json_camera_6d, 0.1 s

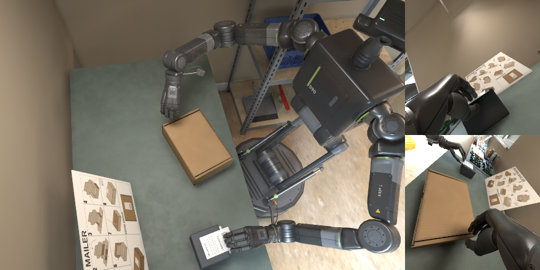R -112 -96 1191, -9 43 90, -7 90 -43, 14, tips 15 32 124, 21 61 125, 4 62 125, -13 62 122, -28 64 109. L 95 374 1043, -89 33 30, 41 34 85, 12, tips 15 -32 124, 21 -59 126, 4 -60 126, -13 -60 121, -28 -61 109. Base. Camera 1960, 9 -46 -88
{"right": {"position": [-0.112, -0.096, 1.191], "rotation": [0.994, 0.099, 0.048, -0.069, 0.899, -0.433], "gripper": 0.014, "thumb": [0.015, 0.032, 0.124], "index": [0.021, 0.061, 0.125], "middle": [0.004, 0.062, 0.125], "ring": [-0.013, 0.062, 0.122], "little": [-0.028, 0.064, 0.109]}, "left": {"position": [0.095, 0.374, 1.043], "rotation": [-0.179, -0.881, 0.438, 0.413, 0.337, 0.846], "gripper": 0.012, "thumb": [0.015, -0.032, 0.124], "index": [0.021, -0.059, 0.126], "middle": [0.004, -0.060, 0.126], "ring": [-0.013, -0.060, 0.121], "little": [-0.028, -0.061, 0.109]}, "base": [0.000, 0.000, 0.000]}

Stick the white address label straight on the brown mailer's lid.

{"right": {"position": [-0.112, -0.096, 1.191], "rotation": [0.994, 0.098, 0.047, -0.069, 0.899, -0.433], "gripper": 0.015, "thumb": [0.015, 0.032, 0.124], "index": [0.021, 0.061, 0.125], "middle": [0.004, 0.061, 0.125], "ring": [-0.013, 0.062, 0.122], "little": [-0.028, 0.064, 0.109]}, "left": {"position": [0.095, 0.374, 1.043], "rotation": [-0.179, -0.881, 0.438, 0.414, 0.336, 0.846], "gripper": 0.003, "thumb": [0.015, -0.037, 0.124], "index": [0.021, -0.053, 0.126], "middle": [0.004, -0.054, 0.126], "ring": [-0.013, -0.055, 0.121], "little": [-0.028, -0.056, 0.109]}, "base": [0.000, 0.000, 0.000]}
